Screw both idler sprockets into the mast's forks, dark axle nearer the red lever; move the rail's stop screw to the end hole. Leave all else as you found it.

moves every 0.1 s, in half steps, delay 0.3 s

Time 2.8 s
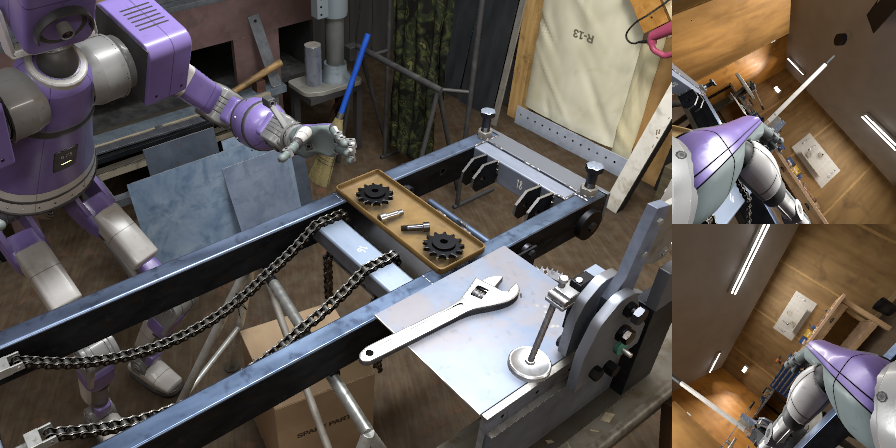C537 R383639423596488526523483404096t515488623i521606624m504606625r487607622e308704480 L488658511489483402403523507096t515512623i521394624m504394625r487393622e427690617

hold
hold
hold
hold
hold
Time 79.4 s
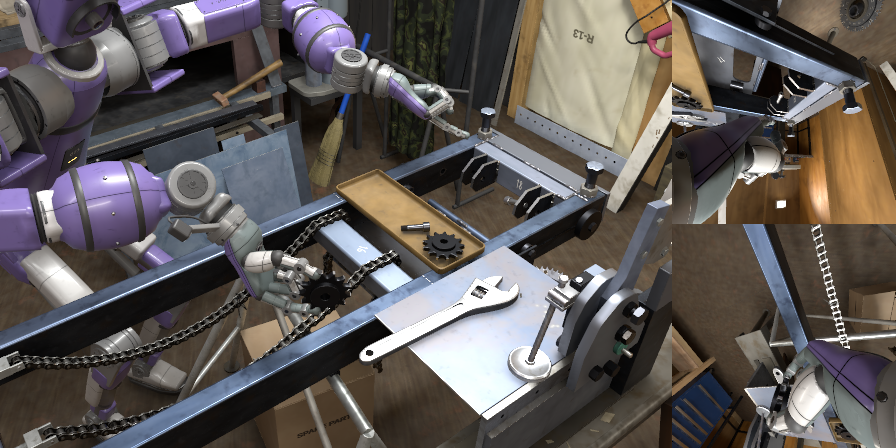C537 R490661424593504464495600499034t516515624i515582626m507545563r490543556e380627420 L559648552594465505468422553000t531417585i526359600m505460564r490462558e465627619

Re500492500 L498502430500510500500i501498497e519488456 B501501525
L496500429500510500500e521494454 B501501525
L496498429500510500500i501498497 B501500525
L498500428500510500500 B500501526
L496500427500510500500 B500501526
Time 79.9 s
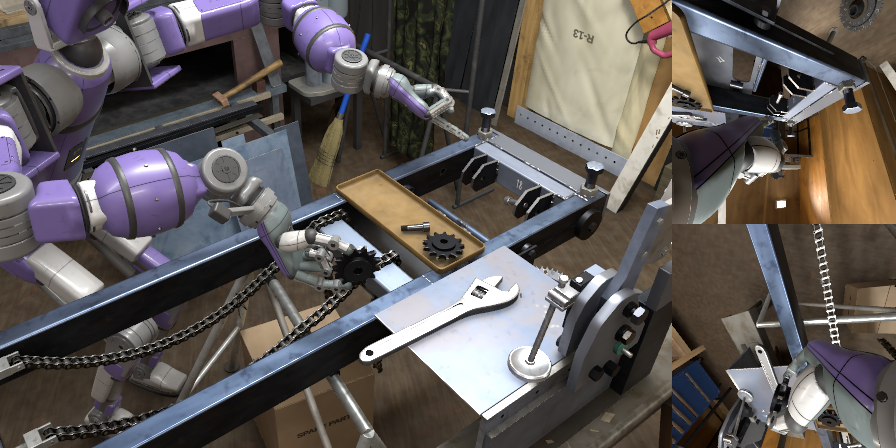C537 R501661437596504472495600499034t516515624i515582626m507545563r490543556e392626424 L559648552594465505468422553000t531417585i526357598m505460564r490462558e465625619

L495500431500510500500i500498497 B501501525
L498498430500512500500 B501501525
L498500428500512500500i500498497e516496457 B501501525
L497500432500510500500e517496455 B501501525
L496500434500510500500i500498497e517496455 B501501524
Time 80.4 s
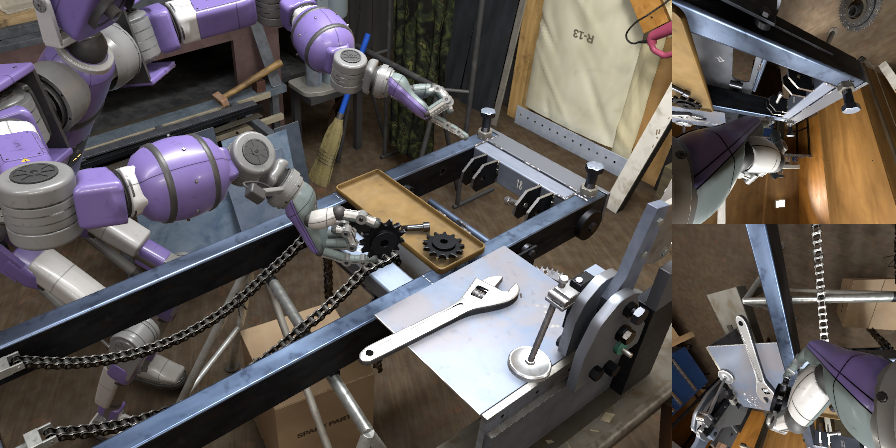C537 R511661452598504481495600498034t516515624i515582626m507545563r490543556e404626428 L559647553594465506468422553000t531417585i527357598m505460564r490462558e464625618

L497502432500510500500 B500501524
L497498432500510500500i500498497 B500501524
L496496434500510500500 B501501524
L498500436500510500500i500498497 B501501523
L499502439500508500500 B501500522
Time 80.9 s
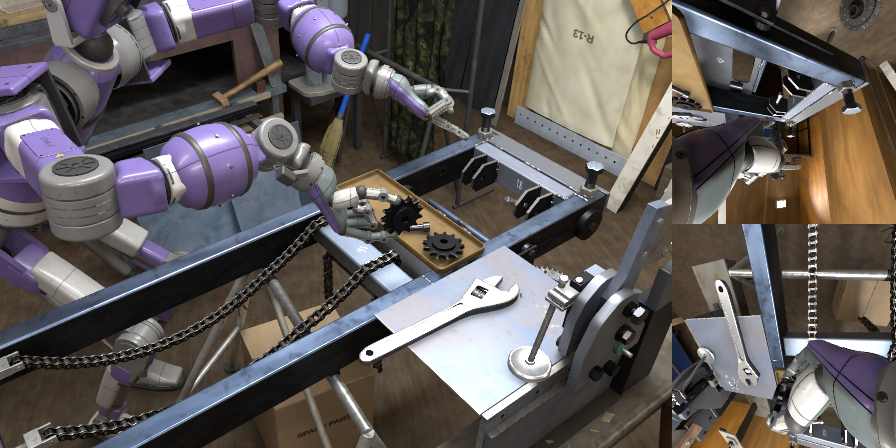C537 R520661467599504490495600498034t516515624i515582626m507545563r490543556e415626433 L559648553594465505468422553000t531417585i526358599m505460564r490462558e462625617

Rt503521496i501479497 L496500440500508500500 B501500521
L496498442500508500500i500498497 B500501521
L498500447500508500500 B500501520
L498500449500508500500 B501501519
L498500447500508500500i500498497 B501501518
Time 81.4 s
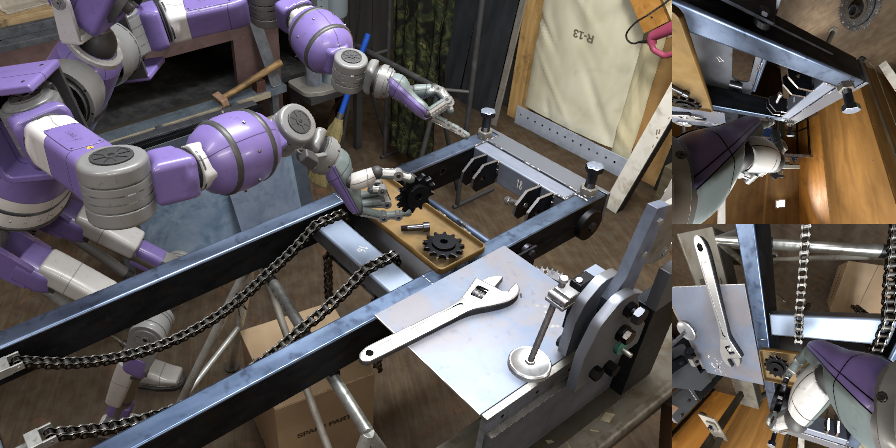C537 R527661481600504499496600498034t516515624i515582626m507545563r490543556e425626439 L559648552594465505468422553000t531417585i526359600m505460564r490462558e461626616

L499502451500508500500i501498497e507492466 B500501517
L498500455500506500500e507494466 B500500516
L497496459500506500500 B501500515
L498502460499506502500i500498497 B501500514
L499500464500506500500 B500501513
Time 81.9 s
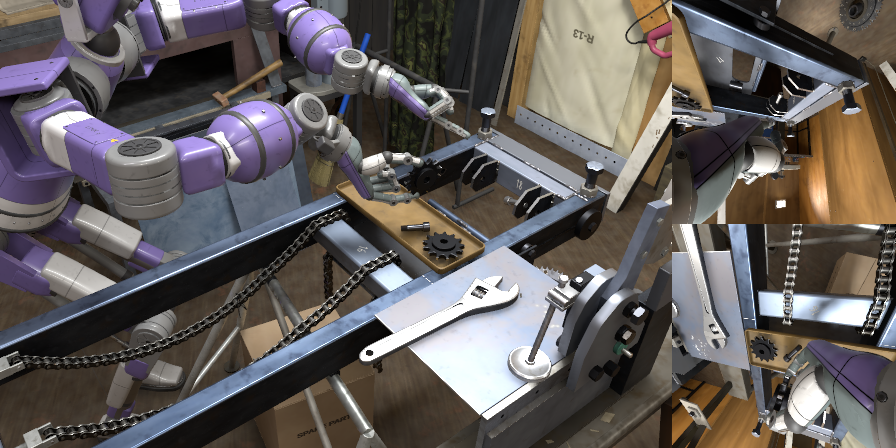C537 R531661494600504506496600497034t517515624i514583625m507545563r490543556e433626444 L559648553594465505468422553000t531417585i526360601m505460564r490462558e459626615

Rt500520496 L498500468 B500501512
L497498470500504500500i500498497 B500501511
L500498473500504500500 B500500510
L500500479500504500500 B500500508
L498500480i500498497 B501500507
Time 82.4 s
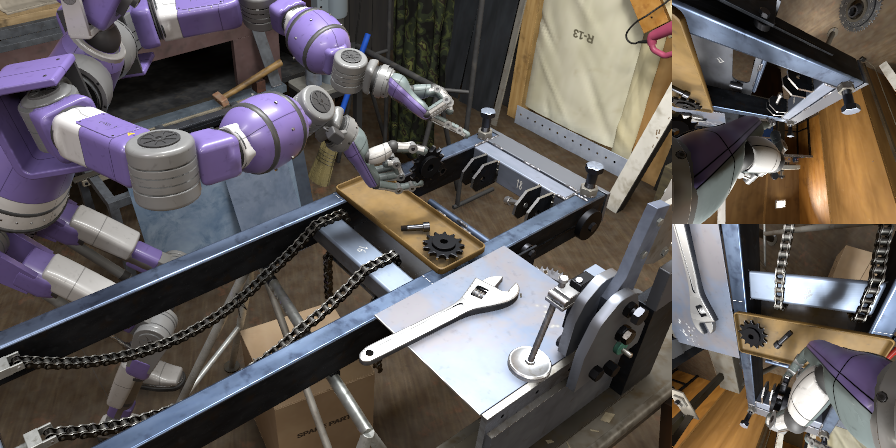C537 R534661503599504511496600497034t517515624i514583625m507545563r490543556e439626449 L559648553594465506468422553000t531417585i526361602m505460564r490462558e457626614

L499500483500502500500 B501500506
L500500487500502500500 B500500505
L499498491i500497497
L497498495 B500500502
hold
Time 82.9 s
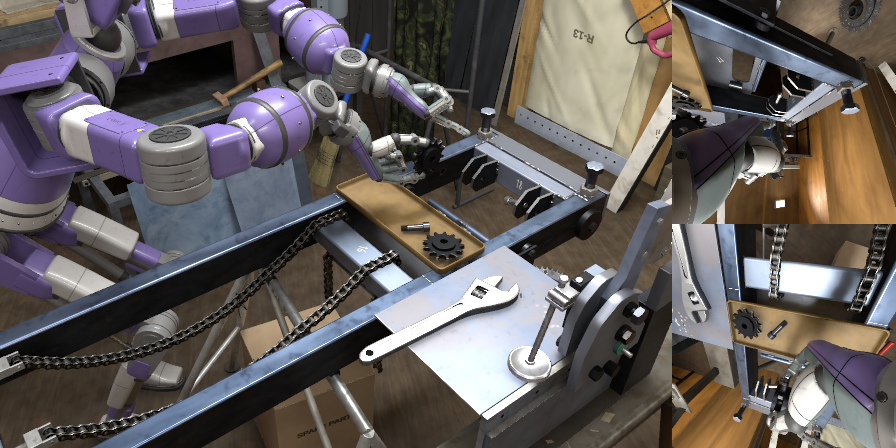C537 R536661508599504514496600497034t515515624i514583625m507545563r490543556e442626451 L559648553594465506468422553000t531417585i526362603m505460564r490462558e456626613

Li501498497
Li501498497
hold
Li500498497
hold
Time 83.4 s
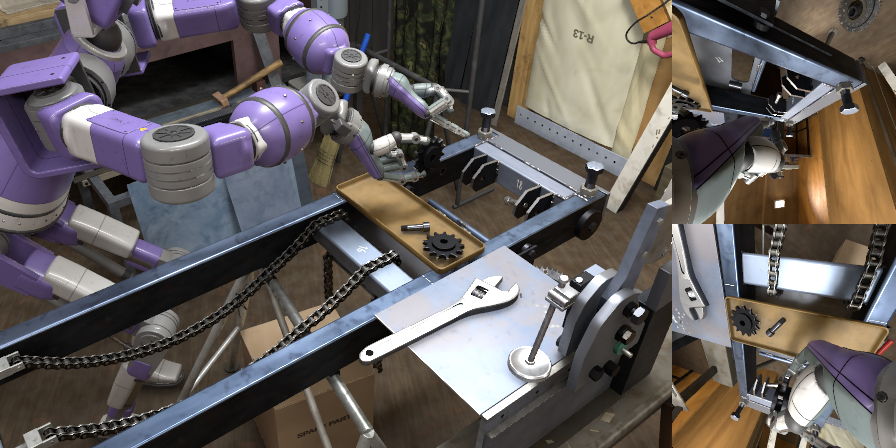C537 R536661510599504515496600497034t515515624i514583625m507545563r490543556e442626452 L559648553594465506468422553000t531417585i526359600m505460564r490462558e456627613

hold
R515504499 L508510496i500498497
R535510497 L519524494
R559520494 L531542489
R576526493 L538552485i500498497
R587530492e534512549 L542558482500502500500
R594532491 L541556484
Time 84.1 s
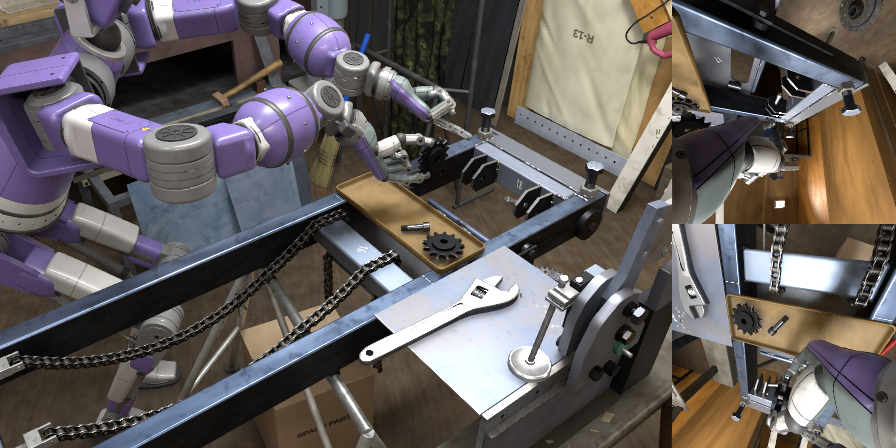C537 R539662509599504515496600497034t515515624i514583625m507545563r490543556e444627453 L561650553594465506468422553000t531417585i526361602m505460564r490462558e456629611

R589528491 L533544490i501498497
R583528491 L524532491
R563520493 L512516495
R544514495 Li500497497
R522506497
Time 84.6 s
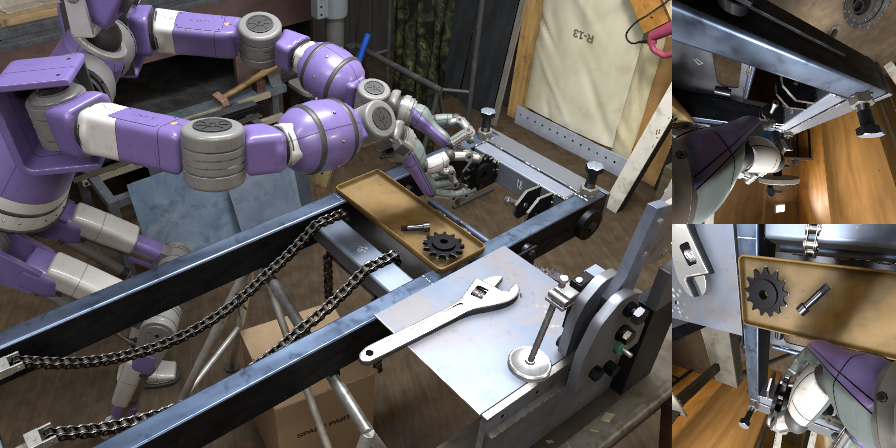C537 R562670507599504515496600497034t515515624i514583625m507545563r490543556e453632467 L571664549594465505468422554000t531417585i526362603m505460564r490462558e457642595

hold
Li500498497
L500500500i500498497
hold
Li500498497
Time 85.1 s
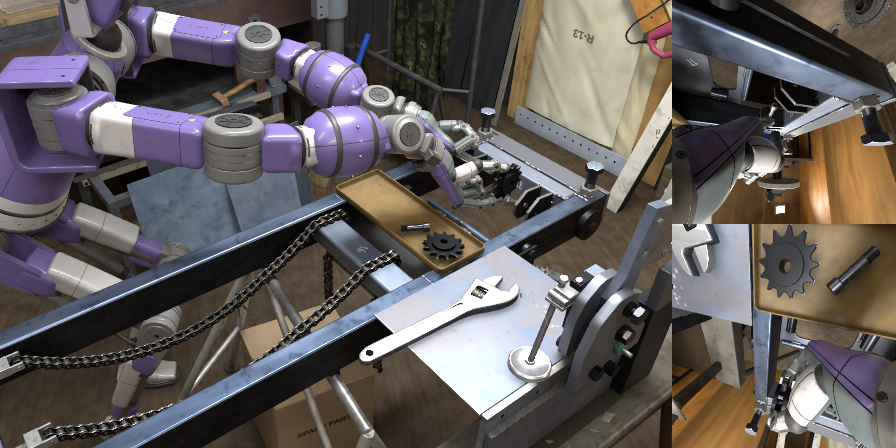C537 R572674506599504515496600497034t515515624i514583625m507545563r490543556e458636478 L573666548594465505468422554000t531417585i526359601m505460564r490462558e457644591

hold
R499498502e503482505
Re505468510 Li500498497
Re505464512
Re501468511 Li501498497
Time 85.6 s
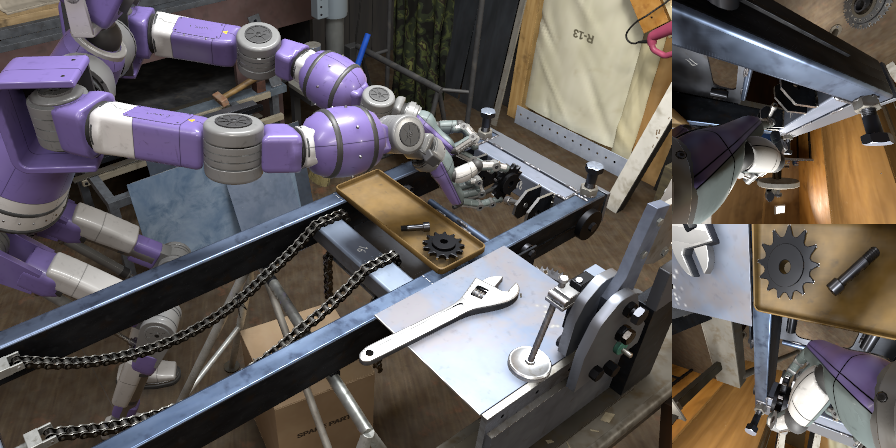C537 R572674506599504515496600497034t515515624i514583625m507545563r490543556e458636478 L573666548594465505468422554000t531417585i526361602m505460564r490462558e457644591

Re505468516
Re505470518 Li501498497
Re501472517
Re502474520
R500498500e501476521 Li500497497
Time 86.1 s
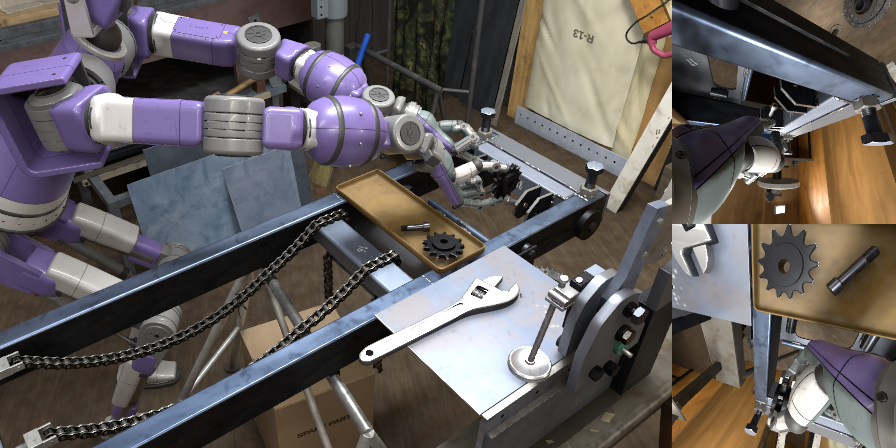C537 R572674506599504515496600497034t515515624i514583625m507545563r490543556e458628481 L573666548594465505468422554000t531417585i526362603m505460564r490462558e457644591

Re501484515
hold
Li500498497
Li500498497
hold
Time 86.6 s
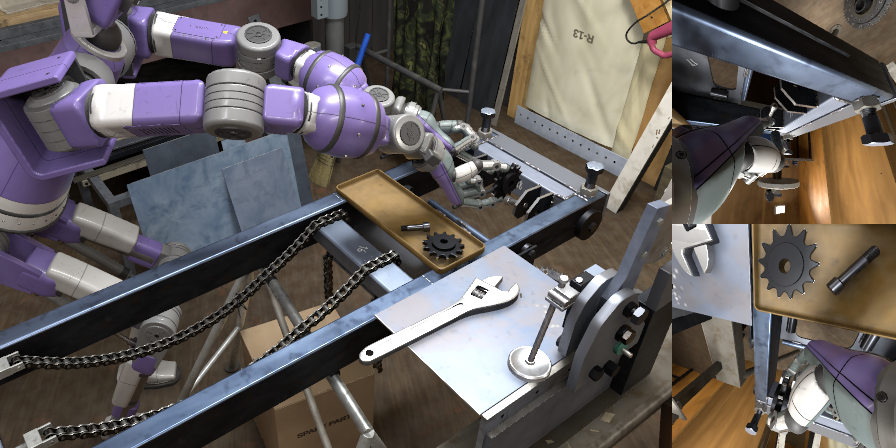C537 R572674506599504515496600497034t515515624i514583625m507545563r490543556e459621486 L573666548594465505468422554000t531417585i526360601m505460564r490462558e457644591

Li500498497
R500498500 L500498500
R500496500
Re499500497 Li500498497e505504512
L498498499
R498498499e500502494 L499498502e508504520
Re499502491 L500492500i500498497e509502518
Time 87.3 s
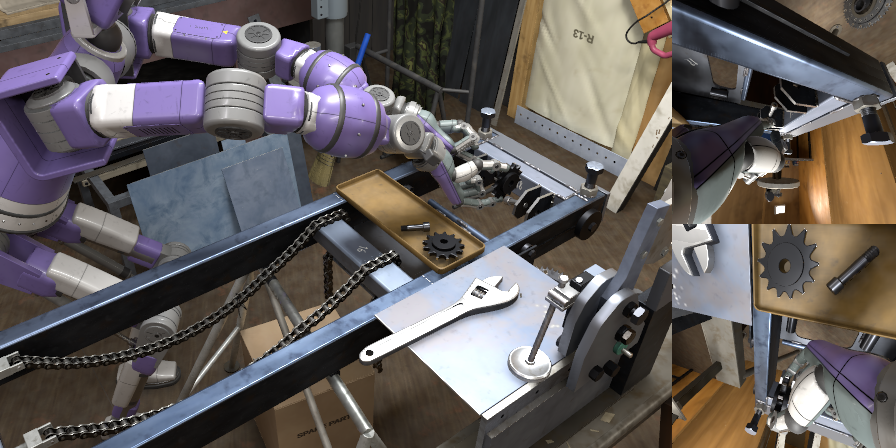C537 R572673506599504515496600497034t515515624i514583625m507545563r490543556e459621486 L573666548594465505468422554000t531417585i526361602m505460564r490462558e457644591

Re499508491 Le510508520
R503492499e499506491 Li501498497e510504520
Re499510491 Le511506518
Re499510489 Le510506520
Re497512489 L500496500i500497497e510508520
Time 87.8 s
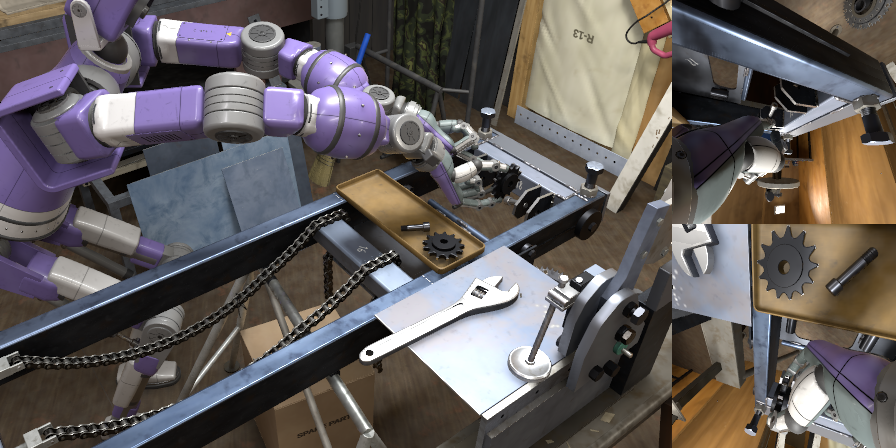C537 R572673506599504515496600497034t515515624i514583625m507545563r490543556e459622484 L573666548594465505468422554000t531417585i526361603m505460564r490462558e459645596

Re497514489 Le511510518
Rt501520496i503478497e497516489 Le509510518
Re497520489 Li500498497e510512516
Re497522489 Li500498497e510512516
Re497522489 Le508514515
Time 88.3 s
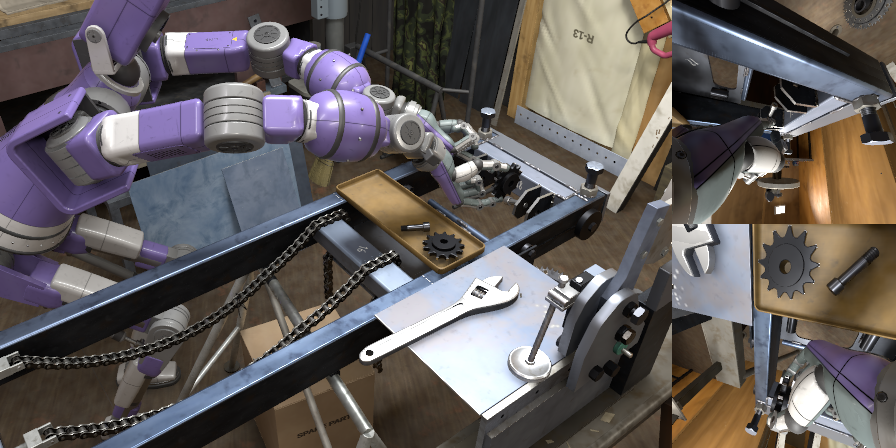C537 R572673506599504515496600497034t515515624i514583625m507545563r490543556e458626482 L573665548594466505468422554000t531417585i526360601m505460564r490462558e462648600

Re497522489 L498498499i500498497e506514513
Re499522491 L498500499e507512511
R500498500e498522493 Le506512508
Re499528489 Li500498497e506516508
R500500500e501536484 Li501498497e504514508
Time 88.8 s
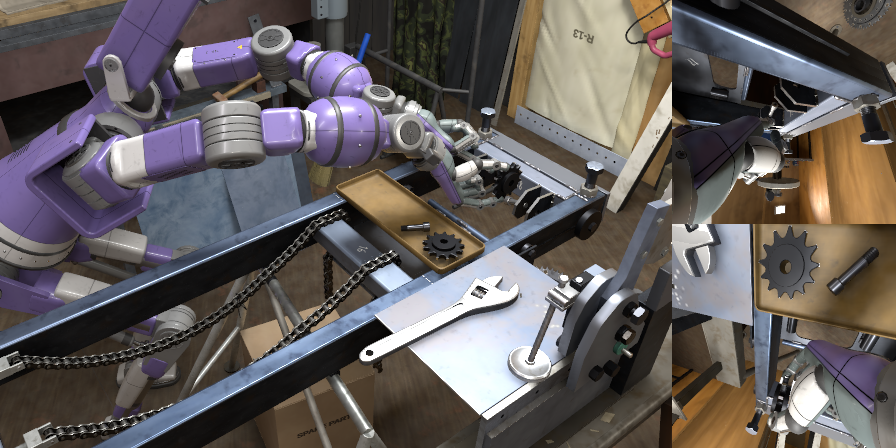C537 R572673506599504515496600497034t514515624i516583626m507545563r490543556e458632479 L572665548594466505468422554000t531417585i526360601m505460564r490462558e464651604

Re504538482 L500500500e503512505
Re506536483 Le503510503
Rt503520497e504528487 L500500500i500498497e501508503
Re505522491 Le501508503
R500502500
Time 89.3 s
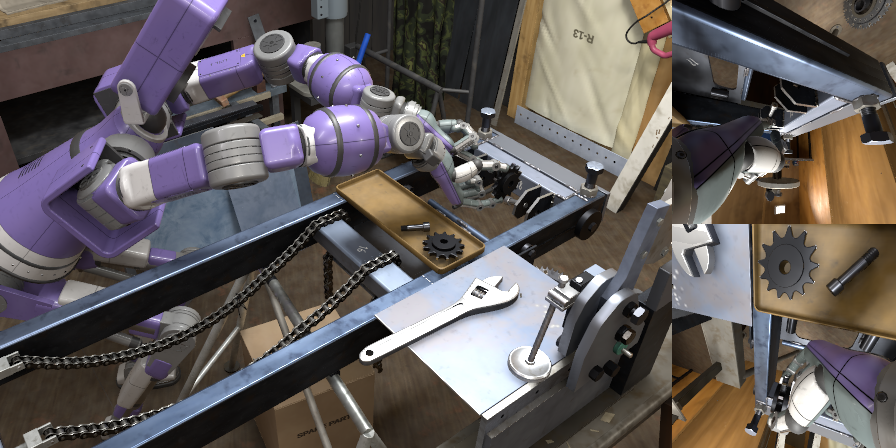C537 R572674506599505515496600497034t514515624i516583626m507545563r490543556e458640476 L572666548594465505468422554000t531417585i526361602m505460564r490462558e466655606

Re503508499 Li500497497e500504500
hold
Rt504520496i501478497
Li500498497
Li500498497
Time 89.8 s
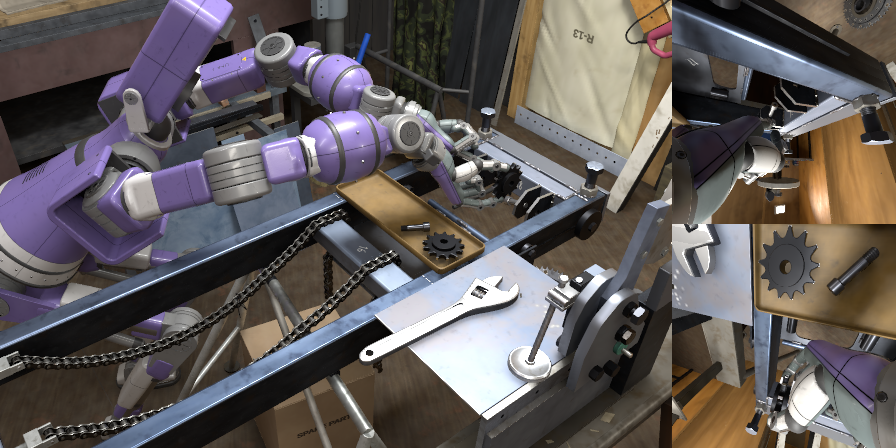C537 R572673506599504515496600497034t515515624i516583626m507545563r490543556e459645473 L572665548594465505468422554000t531417585i526361603m505460564r490462558e466656607

hold
R502502501 L503504499i500498497
R505508504 L506508496504502501500
R510514508e513518504 L511516493506502502500i501498497e506514489
R515522511e518530504 L516522490508502502500e509524484
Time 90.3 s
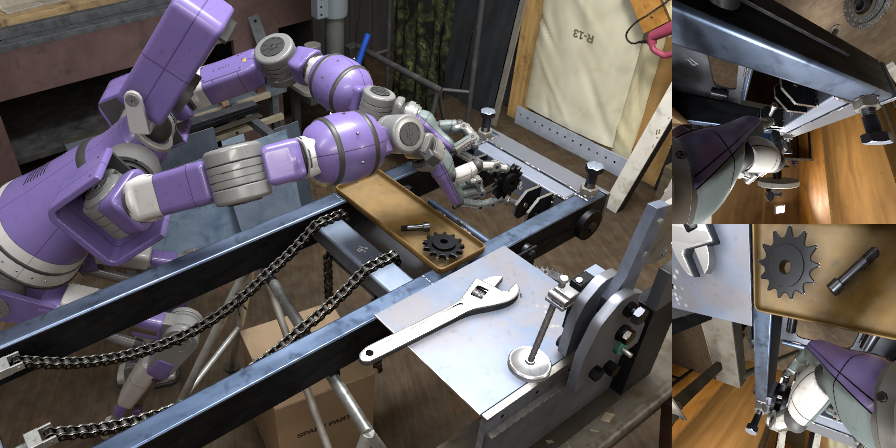C537 R572674506599504515496600497034t517515624i516583625m507545563r490543556e459645473 L573666548594465505468422554000t531417585i526360601m505460564r490462558e466656607

R518528510500500500500e521534507 L520528490509502505500e509530478
R519528513e520536509 L521528488511502506500i500498497e509528471
R519526513e519532513 L519528487511502506500
R517526512e517532512 L518526489509502505500
R517526512500498500500 L516524490507502504500i500498497
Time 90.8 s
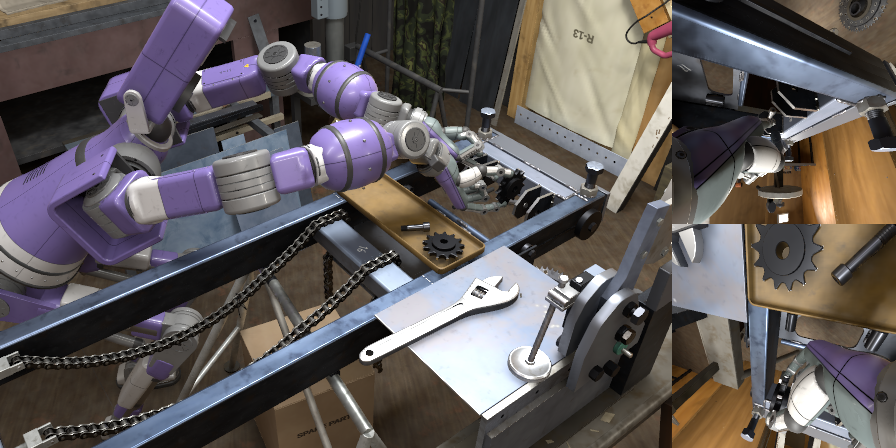C537 R575678508599505515496600497034t517515624i516583625m507545563r490543556e462650475 L576670546595467502471418550000t531417585i526360602m505460564r490462558e468661603

R514520509 L511522493
R512516508 L506520494502502501500
R510514508t501520496 L504516495i500498497
R508512507 L504512495
R507508504
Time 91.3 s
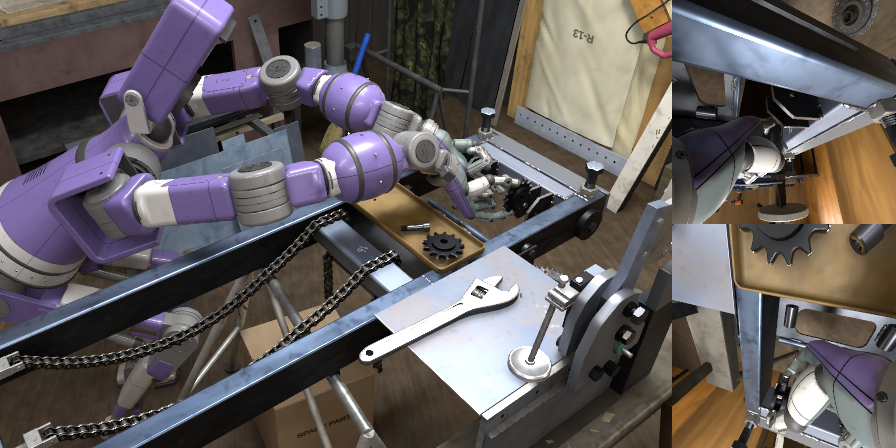C537 R580685511599505516496600497034t517515624i516583625m507545563r490543556e467658478 L581677543596471498475414544000t531417585i526361603m505460564r490462558e469665595

R505506504 L501504496i500497497
hold
hold
R500498500 Li501498497
Li501498497
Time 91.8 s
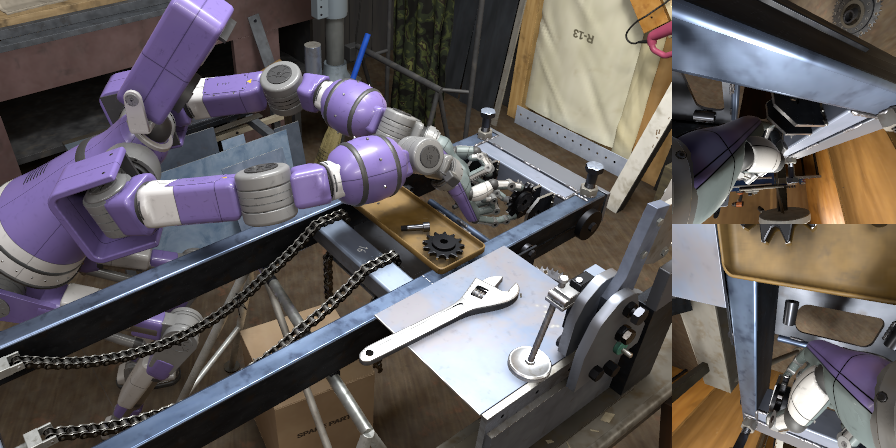C537 R582689512599505516496600497034t517515624i516583625m507545563r490543556e468660481 L582680542596471497475414544000t531417585i526362603m505460564r490462558e469667593

hold
Li500498497
hold
R501500503
R503504503501498498500 Li500498497
R505506504
R506506502500498500500
R507506504500496500500 Li500498497
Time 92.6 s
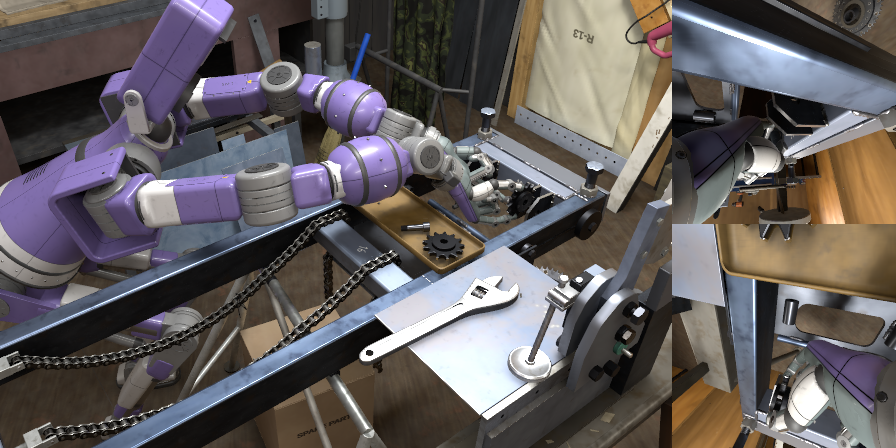C537 R583689513599505516496600497034t516515624i516583625m507545563r490543556e469661482 L582680542596471497475414544000t531417585i526361602m505460564r490462558e469668593

R507506504
R507506504
R507504504501498498500 Li500498497
R507504504 Li501498497
R507504504
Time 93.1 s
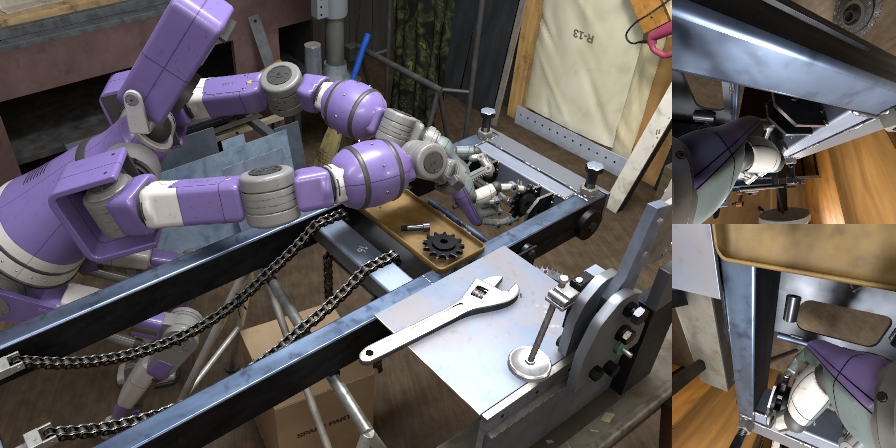C537 R585691514598504518496600497034t516515624i516583625m507545563r490543556e470663483 L582680542596471497475414544000t531417585i526362603m505460564r490462558e469668593

R509504505
R509504505 Li500497497
R509504505
R507504504t500520496
R507504504 Li500498497
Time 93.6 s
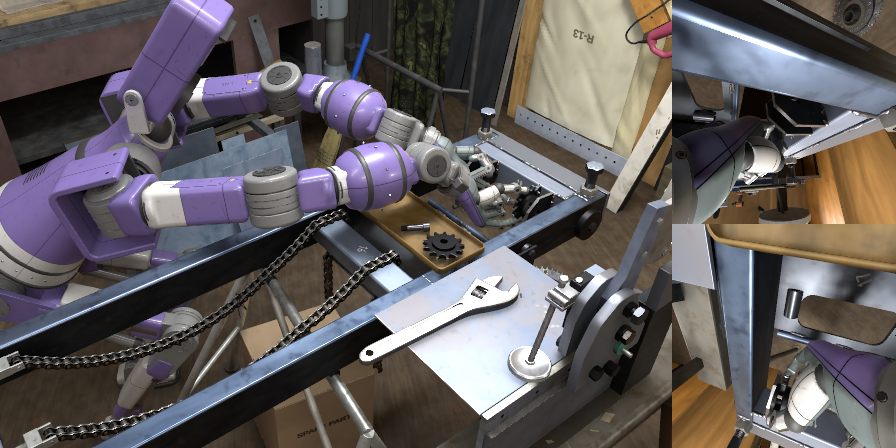C537 R587692515598504519497600497034t516515624i516583625m507545563r490543556e471665486 L582680542596471497475414544000t531417585i526362604m505460564r490462558e469668593

R506504506 Li500498497
R504506506
R505506504
R503508503
R503508503
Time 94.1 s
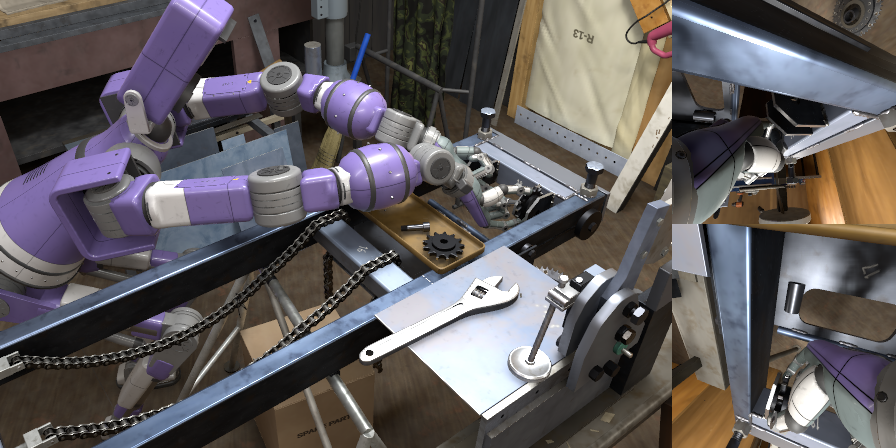C537 R589694516598504519497600497034t515515624i516583625m507545563r490543556e472667490 L582680542596471497475414544000t531417585i526360601m505460564r490462558e469668593

R504508501
R502508501 Li500498497
R500508500t503520496
R500506500
hold
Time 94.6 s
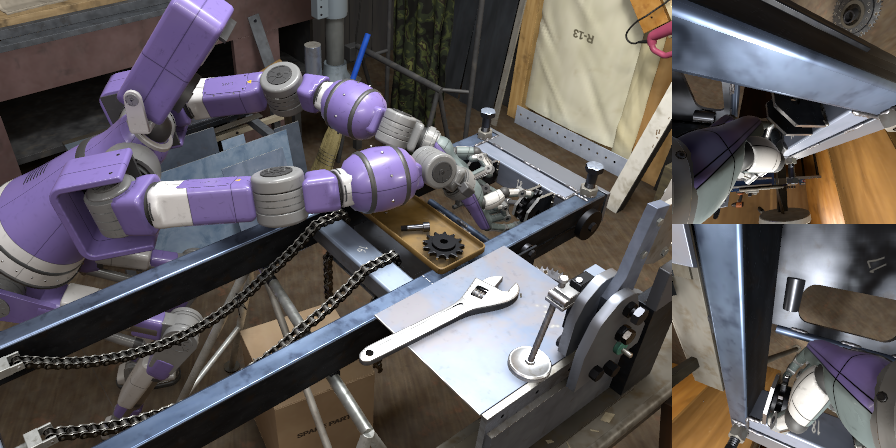C537 R590696517598504519497600497034t515515624i516583626m507545563r490543556e473669492 L582680542596471497475414544000t531417585i526360602m505460564r490462558e469668593

Li500498497
hold
hold
hold
Li500498497
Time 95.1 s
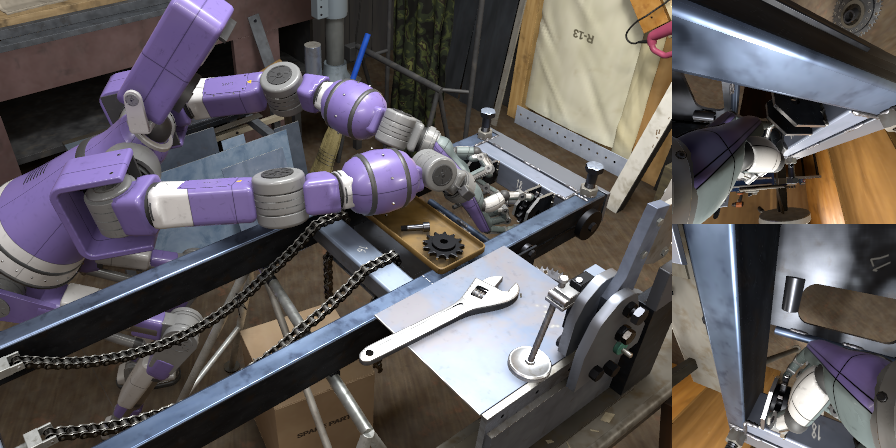C537 R590698517598504519497600497034t516515624i516583625m507545563r490543556e473670493 L582680542596471497475414544000t531417585i526361602m505460564r490462558e469668593

L501498498
hold
L501498496i500497497
L503498499i500497497
hold
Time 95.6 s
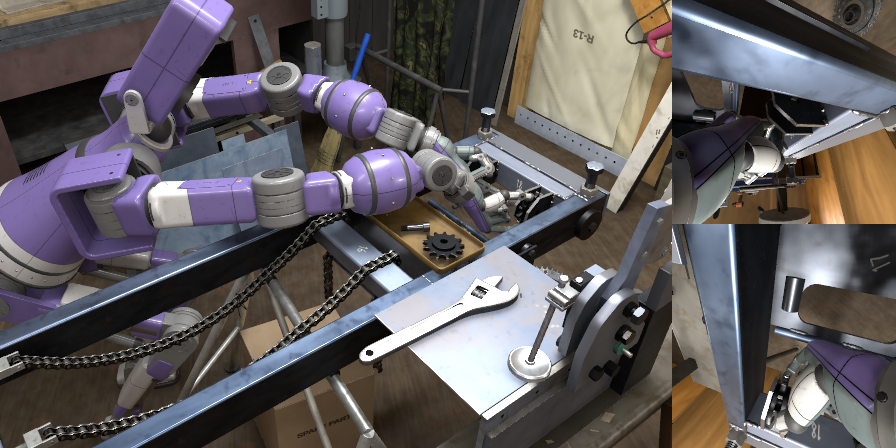C537 R590698517598504519497600497034t516515624i516583625m507545563r490543556e473670493 L582680542596471497475414544000t531417585i526362603m505460564r490462558e469668593

L500498500i500498497
Li500498497
L501498498
hold
hold
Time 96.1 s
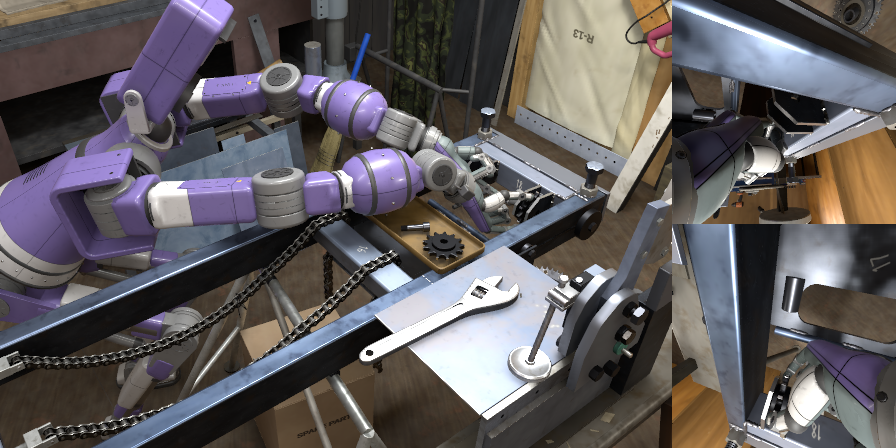C537 R590698517598504519497600497034t516515624i516583625m507545563r490543556e473670493 L582680541596471497475414544000t531417585i527359601m505460564r490462558e469668592

Li499497497
hold
L501498498i498498497
Li498498497
L501498498i499498497
Li499498497
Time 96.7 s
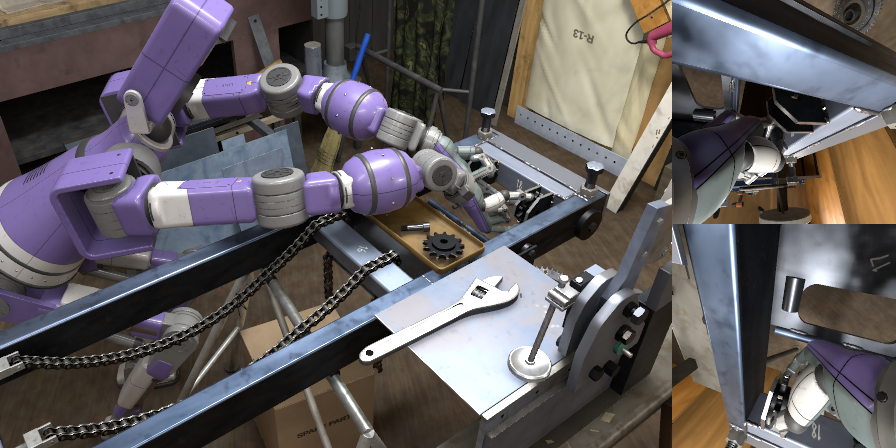C537 R590698517598504519497600497034t516515624i516583625m507545563r490543556e473670493 L582679541596471497475414544000t531417585i526358599m505460564r490462558e469668592

L501496498i500498497
Li501498497
L500494500
L500494500
L503494499500498500500
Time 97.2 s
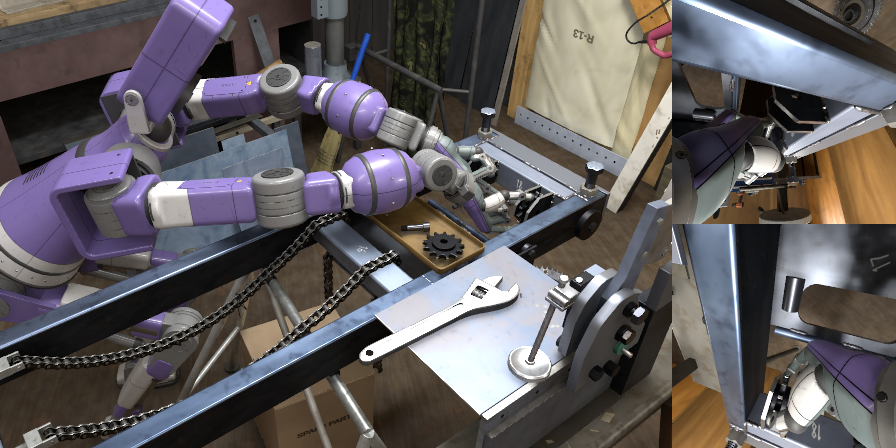C537 R590698517598504519497600497034t516515624i516583625m507545563r490543556e473670493 L582679541596472497476413544000t531417585i526358599m505460564r490462558e469668591

L503494499i498498497
L500494500
L500492500i495497497
L503492499
R500498500 L501494498
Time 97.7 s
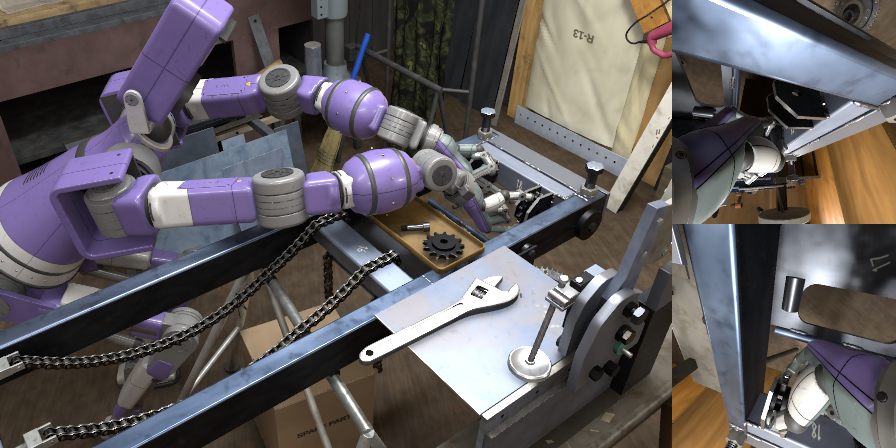C537 R590698517598504519497600497034t516515624i516583625m507545563r490543556e473670493 L583678541596472498476413543000t531417585i528358599m505460564r490462558e469667590

L501494498i497498497
L503494499i498498497
L503494499i500498497
Li501498497
L501496496i502498497
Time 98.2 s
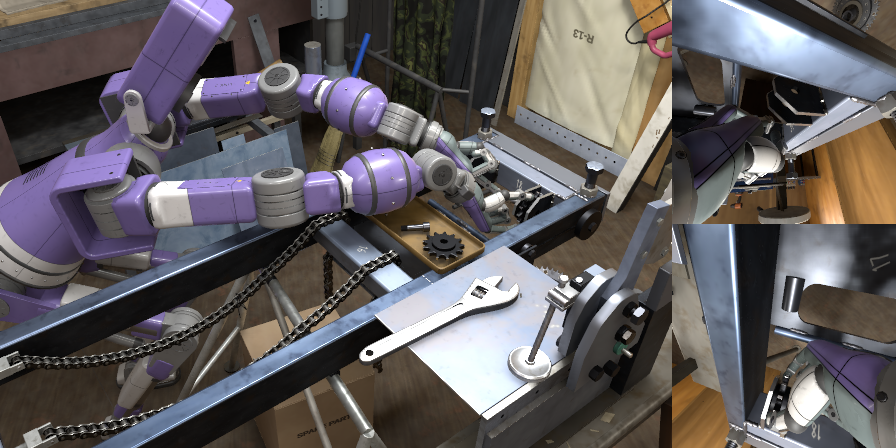C537 R590698517598504519497600497034t516515624i516583625m507545563r490543556e473670493 L583676541596472498476413543000t531417585i525356597m505460564r490462558e468667590

hold
L500498500
Li498498497
Li496498497
Li495498497
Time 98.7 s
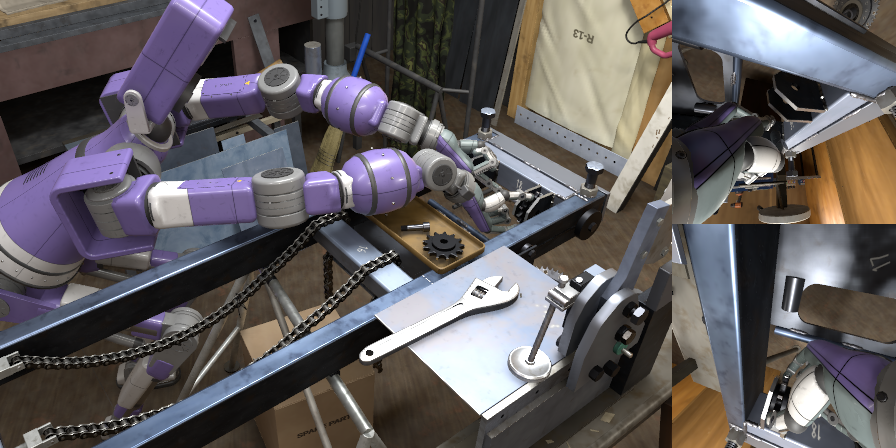C537 R590698517598504519497600497034t516515624i516583625m507545563r490543556e473670493 L583675541596472498476413543000t531417585i529356597m505460564r490462558e468667589

Li494498497
hold
Li497498497
Li499498497
Li501498497
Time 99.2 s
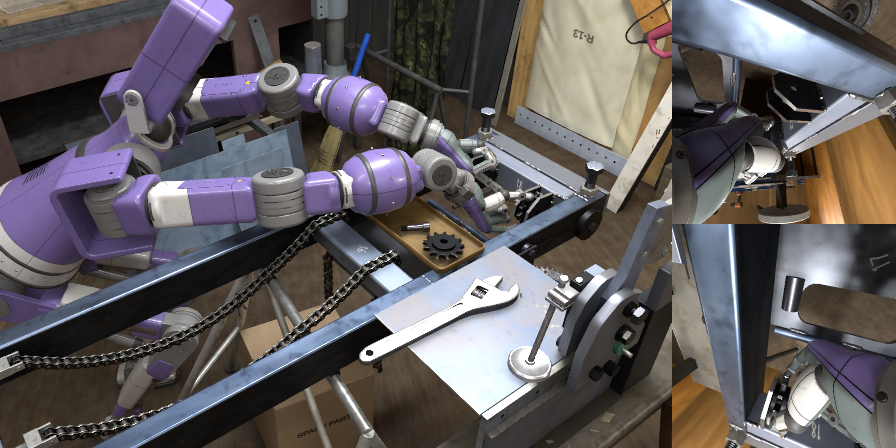C537 R590698517598504519497600497034t516515624i516583625m507545563r490543556e473670493 L583675541596472498476413543000t531417585i526356597m505460564r490462558e468666589

L503498499i503498497
L503496499i504498497
Li503498497
L502496501i501498497
Li498498497
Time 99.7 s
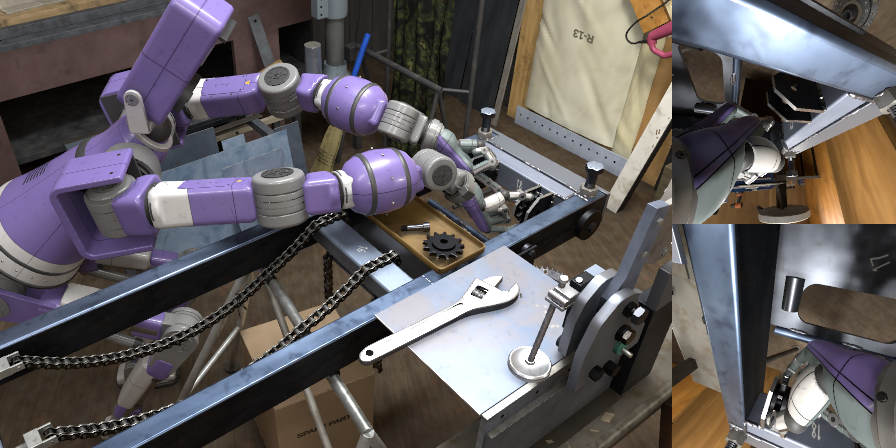C537 R590698517598504519497600497034t516515624i516583625m507545563r490543556e473670493 L583675541596472498476413543000t531417585i527357597m505460564r490462558e468666589

L500496500i495497497
L501496498i494497497
hold
L501498498i495498497
L501498498i497498497
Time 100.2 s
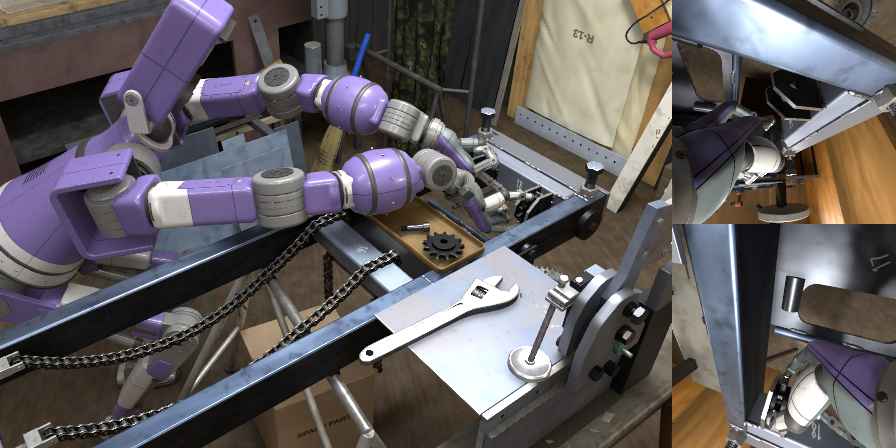C537 R590698517598504519497600497034t516515624i516583625m507545563r490543556e473670493 L583675541596472498475413543000t531417585i528356597m505460564r490462558e468667589

L503496499i498498497
Li501498497
L501498498i503498497
hold
Li502500500
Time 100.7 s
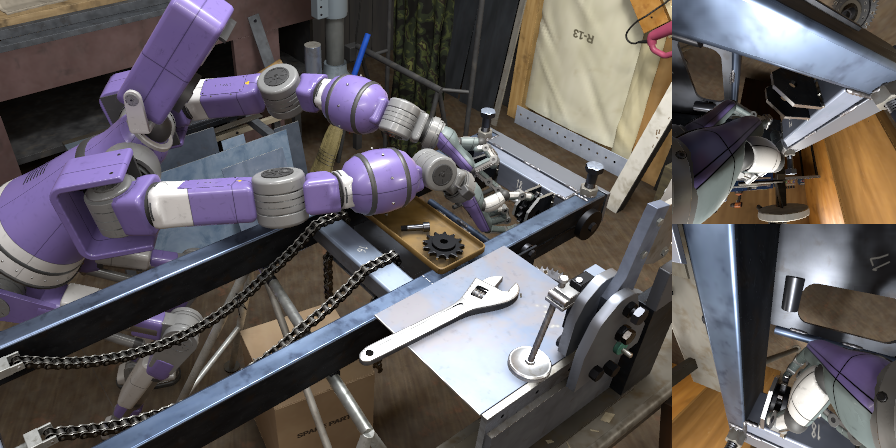C537 R590698517598504519497600497034t516515624i516583625m507545563r490543556e473670493 L583674541596472498476413543000t531417585i525353593m505460564r490462558e468666588

hold
Li500501501
hold
hold
L500500500i500498497
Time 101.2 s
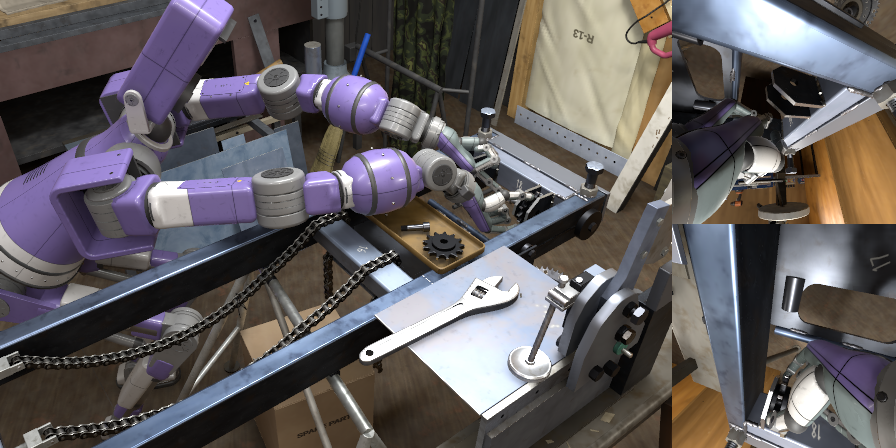C537 R590698517598504519497600497034t516515624i516583625m507545563r490543556e473670493 L583674541596472498475413543000t531417585i527353592m505460564r490462558e468667588

R500500500 L500502500i500498497
L503502499
L503502497i500498497e501514492
L504502495i500498497e500516487
L505500497e501514484
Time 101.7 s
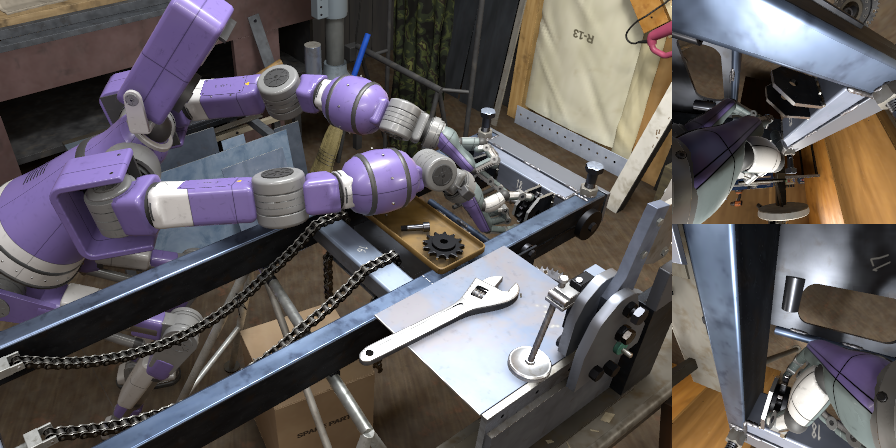C537 R590698517598504519497600497034t516515624i516583625m507545563r490543556e473670493 L584674541596472498475413543000t531417585i527355595m505460564r490462558e468667588

L505500497496500499500
L503502499493500496500
L501502503489498494500
L498504506487496494500i498498497
L497506503486496491500i496498497e506516521
